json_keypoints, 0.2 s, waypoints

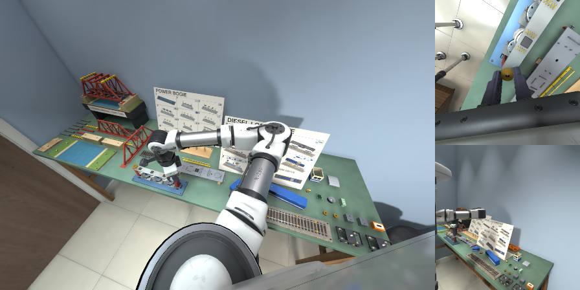R 621 89 100, 0 -1 -100, 98 21 -1, 21. Base. Camera 247 -19 673, 66 -16 -73, -23 -97 0
{"arm": {"points": [621.6, 89.9, 219.9, 601.2, 84.5, 100.0, 641.0, 93.0, 99.8]}, "base": [0.0, 0.0, 0.000]}

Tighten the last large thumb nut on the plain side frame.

{"arm": {"points": [621.6, 89.4, 220.1, 604.2, 94.2, 100.2, 637.9, 82.8, 100.1]}, "base": [0.0, -0.2, 0.000]}
